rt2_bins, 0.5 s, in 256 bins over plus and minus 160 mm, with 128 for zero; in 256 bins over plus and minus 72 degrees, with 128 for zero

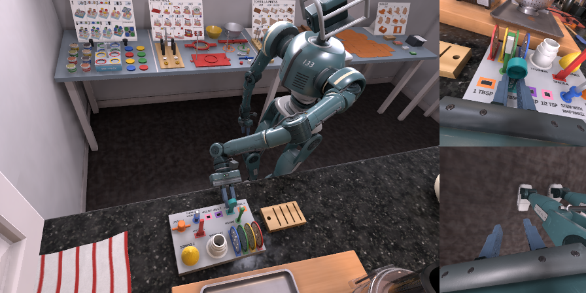R 3 -335 478, -8 26 -96, -21 94 28, 40. L 592 361 978, 17 89 -42, 98 -18 1, 16. Base. Camera 922 711 1814, -37 -55 -74, -89 45 12

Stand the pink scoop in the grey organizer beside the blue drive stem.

0 128 128 128 128 128 128 161 128 128 128 127 128 128 184 128 128 128
